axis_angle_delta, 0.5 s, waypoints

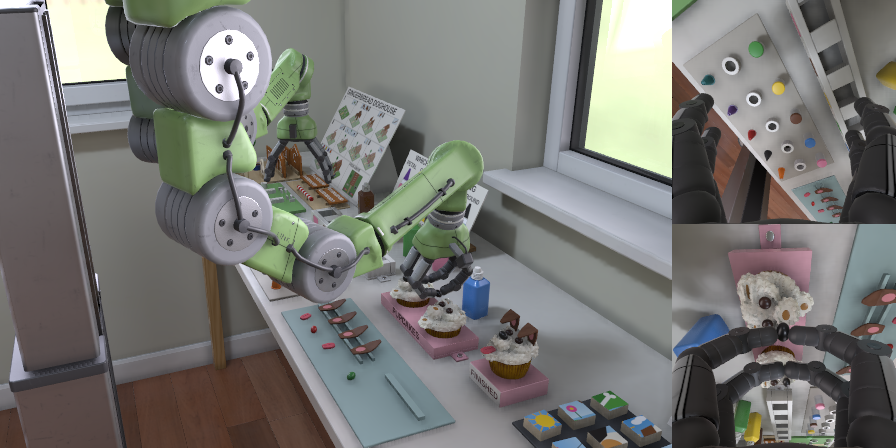R 491 15 93, 0 22 -97, -100 1 0, 8, tips 18 -12 131, 18 12 131, -18 7 130, -18 -7 130. L 415 539 167, 0 0 -100, 86 -50 0, 126, tips 18 74 147, 18 -74 147, -18 -74 147, -18 74 147. Base. Camera -33 -890 639, 33 87 -37, 93 -36 -2

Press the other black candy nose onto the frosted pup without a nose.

right position: -0.3 0.2 -1.6; rotation: 0.12 -0.02 0.99 3.0; gripper: 0.5; thumb: 0.0 0.1 -0.1; index: 0.0 -0.1 -0.1; middle: 0.0 0.0 0.0; ring: 0.0 0.0 0.0
left position: 0.0 0.0 0.0
base: 0.0 0.0 0.0
